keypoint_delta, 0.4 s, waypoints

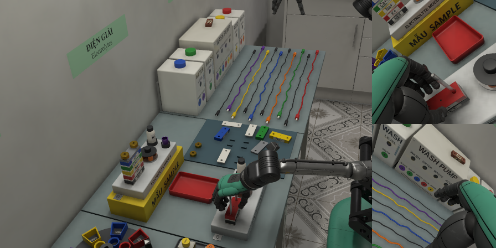R 388 590 1679, 0 100 0, -94 0 35, 96, tips 15 -12 123, 21 106 124, 4 106 125, -13 107 122, -28 104 102. L 66 841 829, 1 100 6, 89 2 -45, 30, tips 15 -24 124, 21 -70 125, 4 -69 125, -13 -68 122, -27 -67 109. Base. Camera 929, -5 56 83, 100 8 0

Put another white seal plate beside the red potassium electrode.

R500500501 L500432530507500495492501503t500505500i500497500m500496500r500494500l500491500 B500500500
